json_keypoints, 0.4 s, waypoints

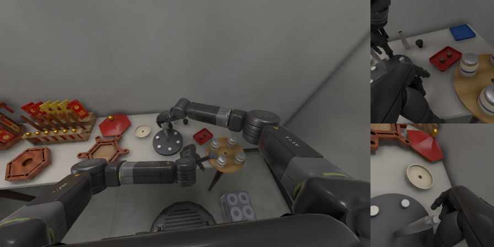R 533 60 55, -1 1 -100, 60 80 0, 33, tips 15 14 124, 15 80 126, 6 44 74, -10 40 66, -21 39 59. L 341 -98 57, 8 -42 -91, -98 -18 0, 72, tips 15 12 123, 15 -106 124, 6 -44 75, -10 -40 66, -22 -39 60. Base. Head -6 50. Camera 74 -7 653, 63 -6 -78, -10 -99 0
{"right": {"points": [534.3, 58.2, 174.6, 516.9, 38.5, 54.5, 548.9, 81.3, 54.7], "thumb": [14.7, 13.6, 124.2], "index": [15.1, 80.3, 125.7], "middle": [6.3, 43.6, 74.4], "ring": [-9.7, 40.2, 66.1], "little": [-21.2, 39.1, 59.2]}, "left": {"points": [332.1, -48.1, 166.1, 296.2, -106.5, 57.3, 386.8, -89.7, 57.4], "thumb": [15.3, 12.4, 122.9], "index": [15.0, -105.7, 123.7], "middle": [6.5, -43.9, 74.5], "ring": [-10.1, -40.1, 66.1], "little": [-21.6, -38.7, 59.9]}, "base": [0.0, 0.0, 0.000], "head": [-0.100, 0.876]}

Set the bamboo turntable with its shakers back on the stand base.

{"right": {"points": [517.5, -18.0, 218.7, 478.3, -42.6, 99.1, 541.7, 22.4, 99.4], "thumb": [14.6, -11.9, 123.3], "index": [15.1, 105.9, 123.9], "middle": [6.2, 43.2, 74.1], "ring": [-9.8, 40.2, 65.5], "little": [-20.4, 38.4, 58.6]}, "left": {"points": [332.5, -80.2, 143.7, 295.7, -138.0, 35.0, 386.6, -122.2, 34.9], "thumb": [15.1, 12.0, 123.3], "index": [15.3, -105.0, 123.9], "middle": [6.5, -43.9, 74.6], "little": [-21.3, -38.7, 60.0]}, "head": [-0.099, 0.874]}
